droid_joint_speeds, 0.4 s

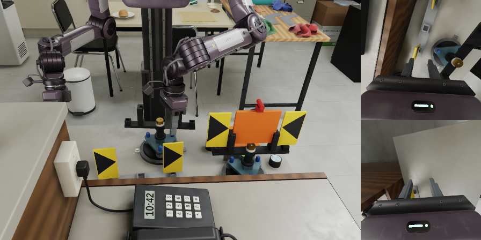R joints -20 -2 30 111 -49 -66 -68, 377 -341 171, 34 0 -94, -94 1 -34, 44. L joints 38 19 -57 86 -82 -52 -118, 450 35 199, 14 -7 -99, -94 -32 -11, 37. Torso joints 932. Base. Camera 1193 -2 764, -81 7 -58, 7 100 3

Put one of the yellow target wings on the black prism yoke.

[0.01, -0.01, 0.01, 0.00, -0.02, -0.01, 0.00, 0.60, 0.35, -0.10, -0.29, -0.36, -0.07, 0.34, -0.12, 0.67, -0.003, 0.000, 0.000, 0.000]
